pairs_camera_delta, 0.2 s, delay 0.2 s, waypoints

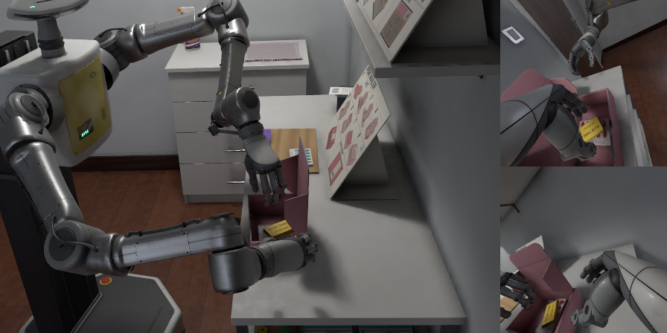R 74 165 1213, 0 -2 100, 100 -5 0, 64, tips 12 11 134, 25 91 135, 6 91 135, -11 91 132. L 30 70 1402, 6 88 48, -49 -39 78, 59, tips 12 -13 134, 25 -88 136, 7 -89 136, -11 -89 131. Base. Camera 1659, -5 -87 -48

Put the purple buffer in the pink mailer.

R: position x=+0 y=-1 z=+1 rotation rx=-0.3 ry=+0.5 rz=+0.5 grip=+1 thumb thumb_x=+0 thumb_y=-1 thumb_z=+0 index index_x=+0 index_y=+1 index_z=+0 middle middle_x=+0 middle_y=+0 middle_z=+0 ring ring_x=+0 ring_y=+0 ring_z=+0 | L: position x=-21 y=-65 z=+78 rotation rx=+0.3 ry=-0.1 rz=+0.5 grip=-11 thumb thumb_x=+1 thumb_y=-8 thumb_z=+0 index index_x=+0 index_y=+6 index_z=-1 middle middle_x=+0 middle_y=+5 middle_z=+0 ring ring_x=+0 ring_y=+5 ring_z=+0 | base forward=+0 left=+1 turn_left=+0.0
